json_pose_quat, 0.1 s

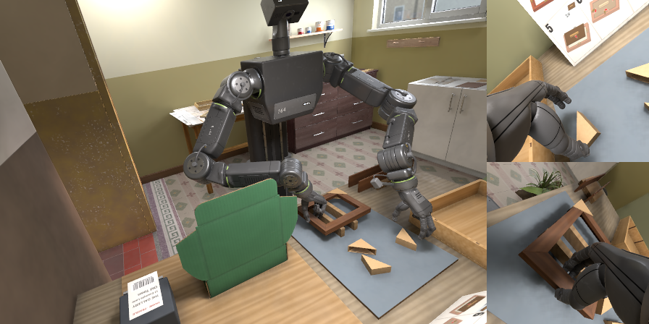R 373 -138 877, 16 -17 -97, 0 98 -17, 18, tips 12 24 104, 20 54 105, 5 55 105, -9 36 47, -18 35 43. L 583 33 900, -14 -1 -99, -99 -8 14, 64, tips 12 -1 104, 20 -78 106, 5 -77 105, -8 -34 55, -18 -33 49. Base. Camera 909 -593 1442, -83 36 -43, 46 88 -13
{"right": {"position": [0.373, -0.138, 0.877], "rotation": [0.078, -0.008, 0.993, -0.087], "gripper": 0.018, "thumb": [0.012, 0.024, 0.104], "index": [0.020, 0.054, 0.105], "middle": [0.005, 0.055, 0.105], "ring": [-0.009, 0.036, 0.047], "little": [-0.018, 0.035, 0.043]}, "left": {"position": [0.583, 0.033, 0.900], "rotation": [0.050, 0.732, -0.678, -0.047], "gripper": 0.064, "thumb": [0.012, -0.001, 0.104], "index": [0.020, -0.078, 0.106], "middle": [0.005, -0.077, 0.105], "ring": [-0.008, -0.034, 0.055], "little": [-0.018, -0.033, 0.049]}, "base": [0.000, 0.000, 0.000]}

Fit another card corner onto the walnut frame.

{"right": {"position": [0.374, -0.138, 0.877], "rotation": [0.077, -0.008, 0.993, -0.087], "gripper": 0.003, "thumb": [0.015, 0.047, 0.095], "index": [0.018, 0.041, 0.100], "middle": [0.004, 0.043, 0.100], "ring": [-0.009, 0.036, 0.046], "little": [-0.018, 0.034, 0.044]}, "left": {"position": [0.582, 0.034, 0.877]}}
